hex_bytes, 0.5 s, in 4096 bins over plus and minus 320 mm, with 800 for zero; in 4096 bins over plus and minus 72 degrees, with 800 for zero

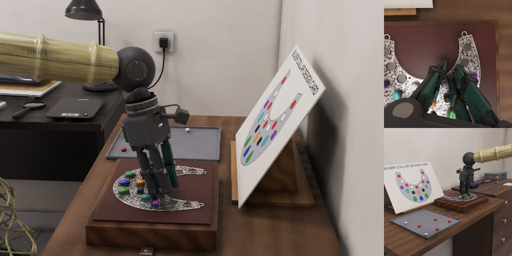R -56 461 926, 23 97 -10, -39 0 -92, 18. Base. Camera 1380, 0 35 94, 100 -1 0

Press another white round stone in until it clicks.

8348047C1800800800D6F800800800
